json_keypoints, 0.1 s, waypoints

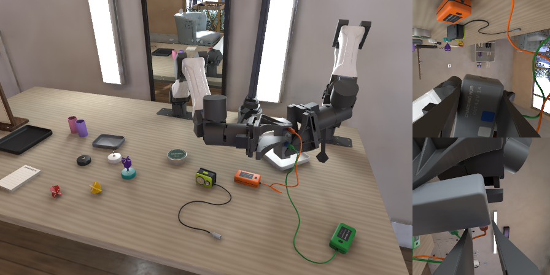R 445 168 212, -8 99 10, -15 -11 98, 30. L 411 167 139, 55 -79 -28, 83 52 19, 52. Camera 1085 175 560, -81 -28 -52, -33 94 1
{"right": {"points": [454.3, 48.6, 201.0, 449.0, 170.4, 187.7, 441.3, 165.1, 237.1]}, "left": {"points": [344.4, 261.7, 172.2, 440.4, 185.8, 145.6, 380.7, 148.8, 131.9]}}

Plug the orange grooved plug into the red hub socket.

{"right": {"points": [454.5, 48.8, 199.3, 449.2, 170.6, 185.7, 441.7, 165.4, 235.1]}, "left": {"points": [342.6, 261.6, 172.7, 435.1, 183.9, 145.1, 384.0, 151.8, 132.9]}}
